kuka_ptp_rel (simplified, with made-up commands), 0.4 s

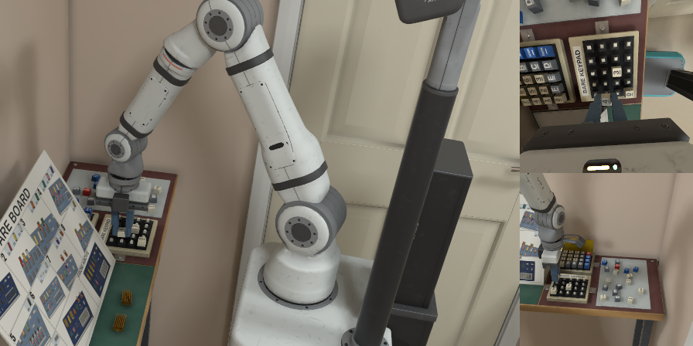R joints 16 27 126 0 26 68, 460 -115 52, 1 0 -100, -99 -11 -1, 17. Torso joints 535. Base. Camera 119 1109 977, 4 -86 -51, -98 -12 13

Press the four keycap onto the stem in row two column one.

PTP_REL {A1 -0.01, A2 0.67, A3 -0.01, A4 0.00, A5 -0.66, A6 1.00}
GRIP(0.0)
